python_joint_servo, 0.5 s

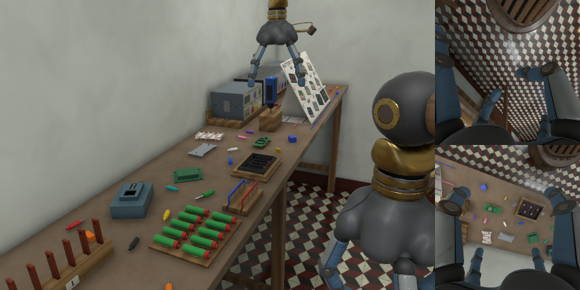R joints 91 63 -103 105 60 -85 -26, 513 -540 284, 0 -1 -100, 71 71 0, 195, tips 0 -110 179, 109 0 179, 0 109 179, -109 0 179. L joints 81 48 -137 116 31 -79 61, 371 208 115, 1 0 -100, -100 0 -1, 54, tips 0 39 176, 144 0 159, 0 -34 175, -144 0 159. Torso joints 634. Base. Camera 521 592 513, 16 -91 -39, -99 -16 -5
right.servo_j([1.584, 1.101, -1.806, 1.826, 1.053, -1.485, -0.462])
right.gripper.move(0.195)
right.move_thumb(0.000, -0.110, 0.179)
right.move_index(0.109, 0.000, 0.179)
right.move_middle(0.000, 0.109, 0.179)
right.move_ring(-0.109, 0.000, 0.179)
left.servo_j([1.412, 0.837, -2.393, 2.033, 0.535, -1.379, 1.057])
left.gripper.move(0.054)
left.move_thumb(0.000, 0.039, 0.176)
left.move_index(0.144, 0.000, 0.159)
left.move_middle(0.000, -0.034, 0.175)
left.move_ring(-0.144, 0.000, 0.159)
torso.move(0.634)
base.move(0.000, 0.000, 0.000)

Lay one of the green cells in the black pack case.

right.servo_j([1.586, 1.101, -1.805, 1.827, 1.054, -1.484, -0.463])
left.servo_j([1.412, 0.836, -2.394, 2.035, 0.534, -1.381, 1.059])
left.gripper.move(0.070)
left.move_thumb(0.000, 0.045, 0.179)
left.move_index(0.146, 0.000, 0.158)
left.move_middle(0.000, -0.045, 0.178)
left.move_ring(-0.146, 0.000, 0.158)
base.move(0.087, -0.054, -0.123)
